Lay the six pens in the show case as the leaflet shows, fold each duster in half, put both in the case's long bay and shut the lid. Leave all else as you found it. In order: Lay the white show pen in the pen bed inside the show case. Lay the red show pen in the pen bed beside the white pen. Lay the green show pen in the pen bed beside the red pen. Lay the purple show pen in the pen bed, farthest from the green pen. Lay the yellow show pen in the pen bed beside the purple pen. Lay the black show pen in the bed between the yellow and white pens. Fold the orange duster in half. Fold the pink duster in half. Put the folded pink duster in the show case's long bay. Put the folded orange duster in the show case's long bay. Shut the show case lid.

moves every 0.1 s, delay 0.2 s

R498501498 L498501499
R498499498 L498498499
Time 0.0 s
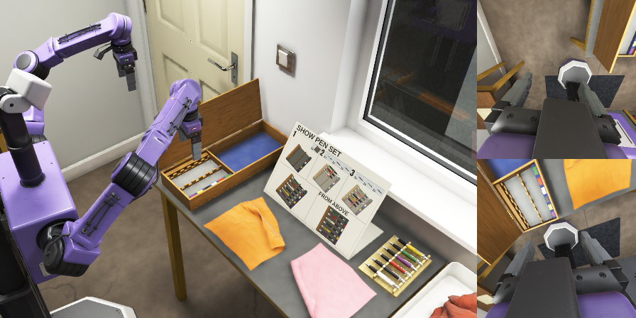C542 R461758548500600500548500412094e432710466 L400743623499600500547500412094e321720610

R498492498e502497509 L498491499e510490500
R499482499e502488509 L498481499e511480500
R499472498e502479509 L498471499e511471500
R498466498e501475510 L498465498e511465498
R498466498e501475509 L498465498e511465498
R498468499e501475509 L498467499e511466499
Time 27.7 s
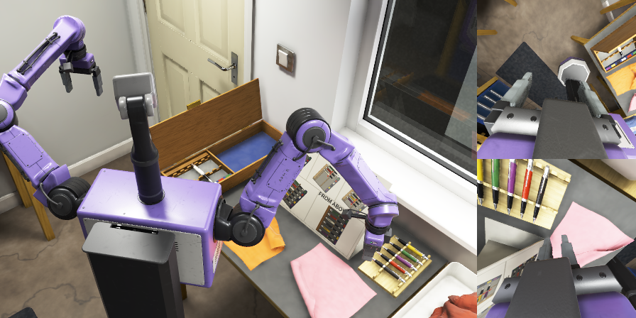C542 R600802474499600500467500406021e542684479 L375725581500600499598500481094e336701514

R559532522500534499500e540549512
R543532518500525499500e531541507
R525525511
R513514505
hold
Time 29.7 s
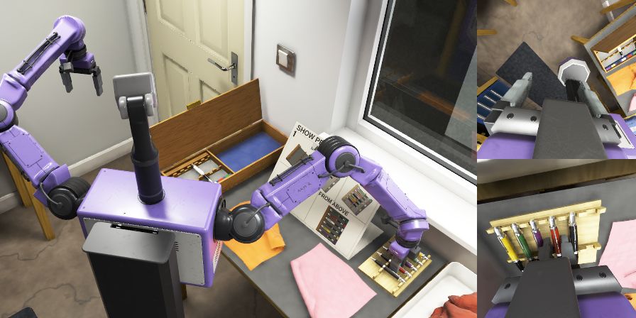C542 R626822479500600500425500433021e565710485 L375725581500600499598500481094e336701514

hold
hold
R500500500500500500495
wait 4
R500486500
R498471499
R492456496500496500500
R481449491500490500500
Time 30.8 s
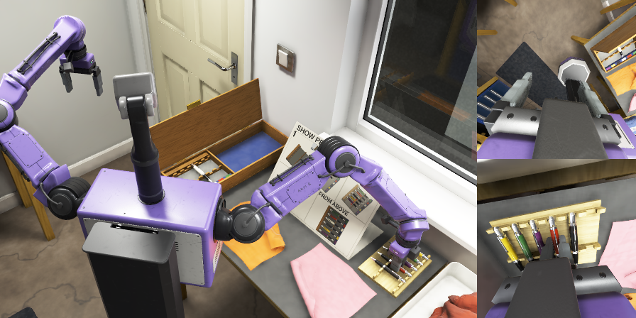C542 R626822479500600500425500433013e564710485 L375725581500600499598500481094e336701514

R463452481499480500500
R445460474499470500500
R432471478499462501500
R426479489500457501500
R426485508500454501500e450464495
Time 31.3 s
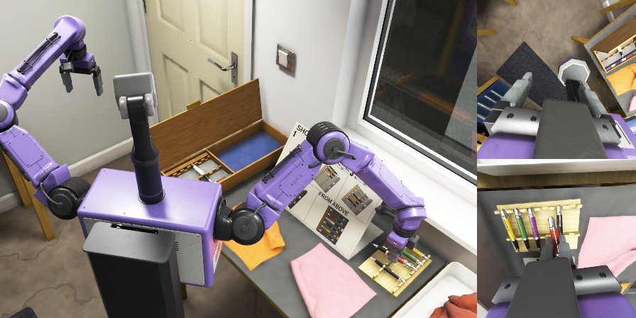C542 R618806476501600500437501423013e554695483 L375725581500600499598500481094e336701514

R427489526500453501500e449471502
R430492543499452501500
R431495554499453501500
R432496562499453501500
R432497565500453501500
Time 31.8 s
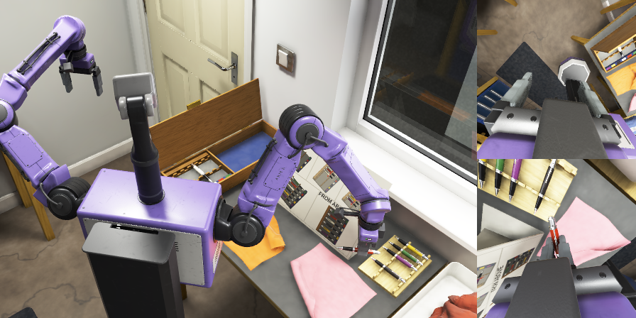C542 R591799479501600500488500401013e536681480 L375725581500600499598500481094e336701514

R431497567500454501500
R430498568500454501500
R429499568500455501500
R429500567501456501500
R428501566501457501500
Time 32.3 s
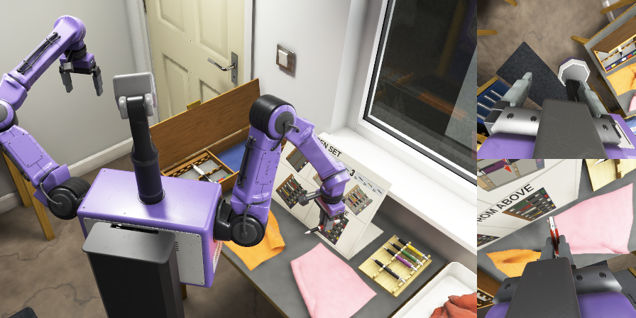C542 R567798503501600499546499411013e519676483 L375725581500600499598500481094e336701514

R427501566501458501500
R426502566501458501500
R426502566500459501500
R425503565500459502500
R424503565500460502500
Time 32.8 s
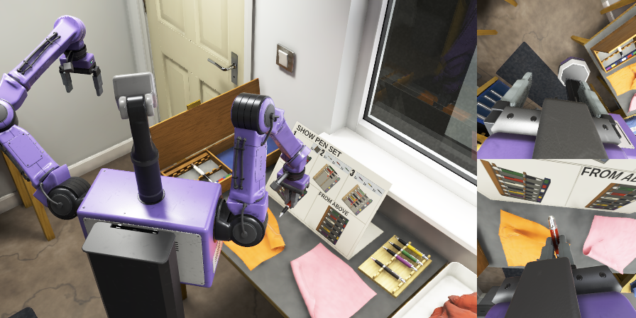C542 R541798527501600499586499449013e508677487 L375725581500600499598500481094e336701514

R424504564501461502500
R423504564501462501500
R423506563501462501500
R422506563500463501500e493528535
R422508562500464501500e495533538
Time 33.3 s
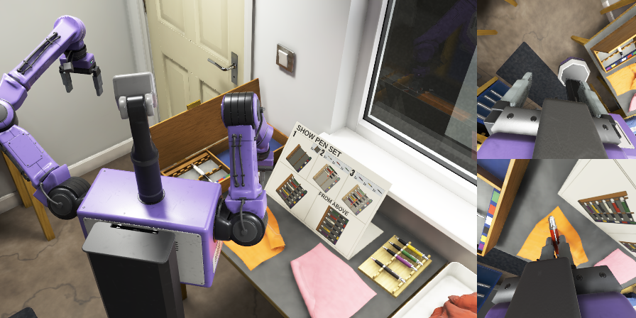C542 R515799552501600499600499497013e501682497 L375725581500600499598500481094e336701514

R422509561501465502500e500539540
R424511560501467502500e500546542
R428513556501469502500e501552542
R441518546501475501500e501552537
R456521535501482501500e498546529
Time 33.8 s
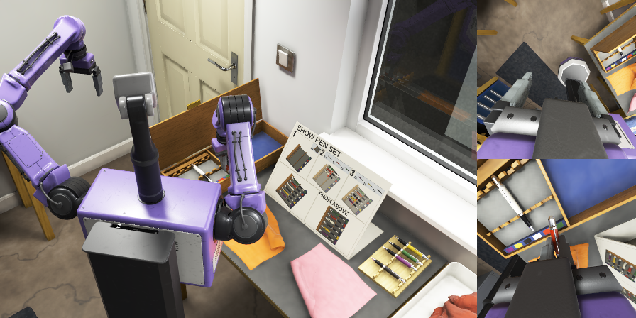C542 R487802575501600499591500543013e498695511 L375725581500600499598500481094e336701514

R473518521501489501500
hold
hold
hold
hold
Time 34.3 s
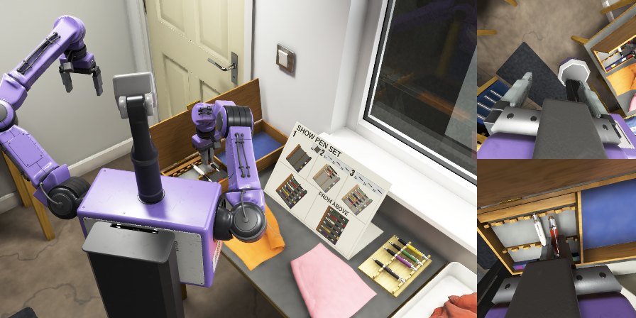C542 R471808588500600499578500563013e498710521 L375725581500600499598500481094e336701514

hold
R500508500
R500515500e502509504
R500520500501500500500e504512506
R500521500e505513507
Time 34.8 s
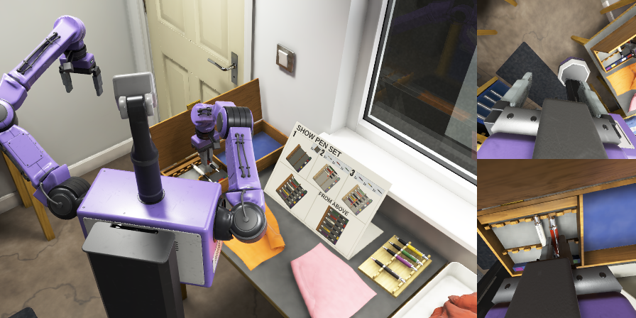C542 R471809588500600499577500564013e497711522 L375725581500600499598500481094e336701514

R500517500
R500513499500500500510
R500507500500500500504
hold
hold
